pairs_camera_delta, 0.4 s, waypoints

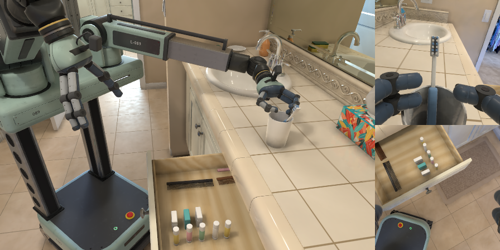R -189 -43 569, 37 84 39, -29 50 -82, 126, tips 0 -75 146, 12 74 147, -12 74 147. L 290 -41 792, 15 70 -69, -98 4 -18, 31, tips 0 25 130, 12 -23 130, -12 -24 130. Camera 690, 1 -85 -53

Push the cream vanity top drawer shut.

R: position x=+0 y=+0 z=+0 | L: position x=-46 y=-30 z=+26 rotation rx=+7.4 ry=+6.4 rz=-2.9 grip=+1 thumb thumb_x=+0 thumb_y=+0 thumb_z=+0 middle middle_x=+0 middle_y=+0 middle_z=+0
